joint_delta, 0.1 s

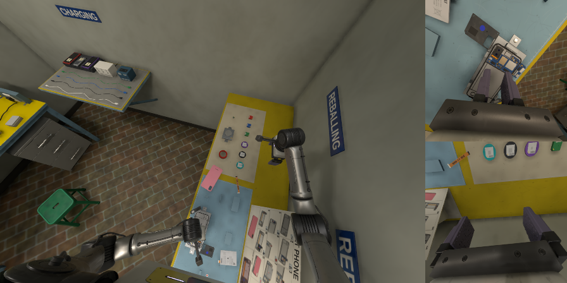R joints 28 16 -20 90 25 -110 109, 537 -223 1140, 1 1 -100, 100 3 1, 94. L joints -9 26 -64 110 18 -85 83, 90 66 947, -24 -8 -97, -31 95 0, 23. Torso joints 671. Base. Camera 220 14 1799, 43 10 -90, 22 -98 0

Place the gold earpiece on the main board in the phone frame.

R500500500500500499500500 L574512434493531464366500 B500500500
